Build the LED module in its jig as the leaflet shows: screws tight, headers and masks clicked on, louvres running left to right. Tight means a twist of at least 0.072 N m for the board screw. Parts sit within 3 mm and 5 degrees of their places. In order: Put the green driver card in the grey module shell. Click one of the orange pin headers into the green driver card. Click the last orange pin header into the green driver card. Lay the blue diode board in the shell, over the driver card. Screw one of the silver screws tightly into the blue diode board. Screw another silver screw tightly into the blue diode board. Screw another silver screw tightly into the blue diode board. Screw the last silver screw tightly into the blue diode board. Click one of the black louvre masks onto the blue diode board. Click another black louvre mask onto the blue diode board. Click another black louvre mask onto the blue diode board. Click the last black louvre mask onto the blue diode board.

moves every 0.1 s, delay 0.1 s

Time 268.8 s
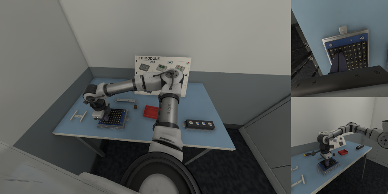C547 R439638329500600500507500600001e528565333

R499499500
hold
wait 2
R499499500500500500510
R499499500500500500507
hold
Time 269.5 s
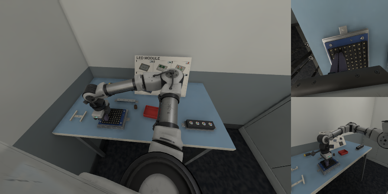C547 R440638328501600500507500600001e528564332

hold
R500499500500500501497
hold
R500500500500500500506
hold
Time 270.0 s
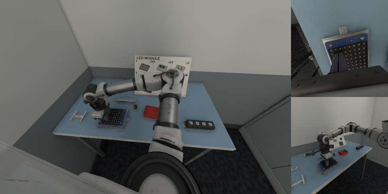C547 R439637328500600500507500600001e528564332

hold
hold
hold
hold
hold
R500494500
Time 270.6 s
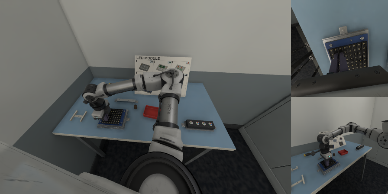C547 R439637328500600500507500600005e528564332

R500486500
R500474500
R500465499500500500540
R499462496500500500540
R499464492500500500540
